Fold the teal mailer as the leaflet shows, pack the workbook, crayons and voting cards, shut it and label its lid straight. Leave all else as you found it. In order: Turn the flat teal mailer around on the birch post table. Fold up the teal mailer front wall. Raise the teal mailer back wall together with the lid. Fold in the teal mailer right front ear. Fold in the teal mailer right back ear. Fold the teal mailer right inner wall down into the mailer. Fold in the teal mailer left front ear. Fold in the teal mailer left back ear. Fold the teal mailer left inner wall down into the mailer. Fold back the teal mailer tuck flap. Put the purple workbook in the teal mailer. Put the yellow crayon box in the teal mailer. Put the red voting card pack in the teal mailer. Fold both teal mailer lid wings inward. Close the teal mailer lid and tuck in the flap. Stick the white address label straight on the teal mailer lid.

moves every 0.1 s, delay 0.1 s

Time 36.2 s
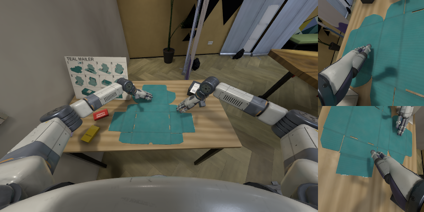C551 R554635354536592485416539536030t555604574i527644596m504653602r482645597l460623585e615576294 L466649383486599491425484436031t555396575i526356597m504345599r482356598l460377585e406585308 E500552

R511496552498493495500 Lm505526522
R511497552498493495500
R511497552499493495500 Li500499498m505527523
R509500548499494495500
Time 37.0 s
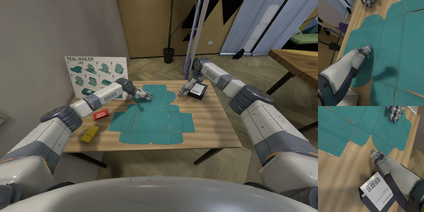C551 R563634392550586488416551519030t555604574i527644597m504653602r482645597l460623585e582570318 L466649383486599491425484436030t555396575i527358599m504345600r482356598l460377585e406585308 E500552

R499517503 Li500498496
Li500498496
R500502502500500500500 Li500497495
R500502502
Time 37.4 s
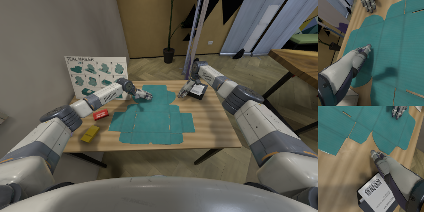C551 R562639392550586489416551519030t555604574i527644596m504654602r482645597l460623585e576571320 L466649383487599491425484436030t555396575i526358599m504345600r482356598l460377585e406585308 E500552

hold
R499502502 Li501498497
R494502502 Lm504529523
R489502503 Li501497497
R485502503 Li500497496
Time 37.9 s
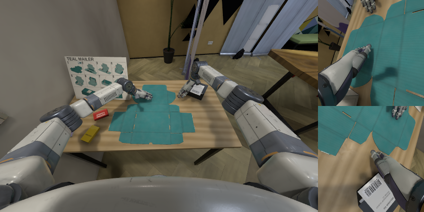C551 R560639393550586489416551519030t555604574i527644596m504654602r482645597l460623585e575571320 L466649383486599491425484436030t555396575i527358599m504345600r482356598l460377585e406585308 E500552

R484501503 Li500498497m504529523
R487501502 Li499500500
R489502502m501503496 Li500501501
Rm502505495 Lm505529523
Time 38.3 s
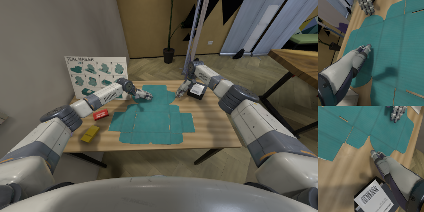C551 R556638393550586489416551519027t555604574i527644596m503647608r482645597l460623585e573571321 L465649383486599491425484436031t555396575i527355596m504346601r482356598l460377585e406585308 E500552

R494503502m502506494
R495501502m502508492
R495498501m503510490 Lm505530523
R495495501m503511489
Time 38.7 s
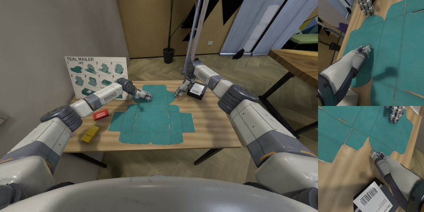C551 R555638393550586489417552519025t555604574i527644597m503644611r482645597l460623585e572571321 L466649383486599491425484436031t555396575i527357597m504346601r482356598l460377585e406585308 E500552

R495492502m503512488
R494490502m504513486 Lm505529523
R493489502m504514484e503492502
R492488502m504514483
